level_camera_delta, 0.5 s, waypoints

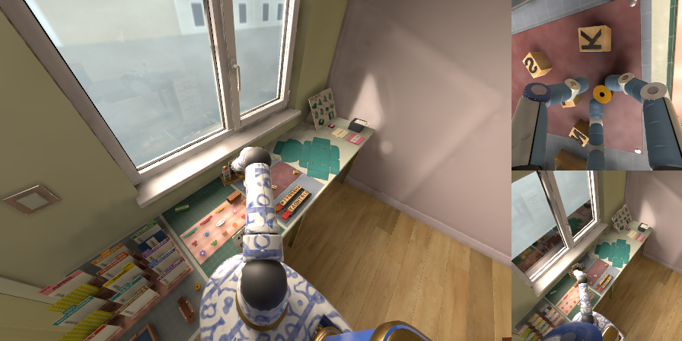R 19 824 665, 44 90 4, -90 44 -8, 25, tips 0 -20 145, 19 9 145, -19 10 145. Base. Head -46 44. Camera 1608, 0 69 72, 100 0 0

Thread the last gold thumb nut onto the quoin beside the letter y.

R500503500500500500521t500490501i509508502m491506502
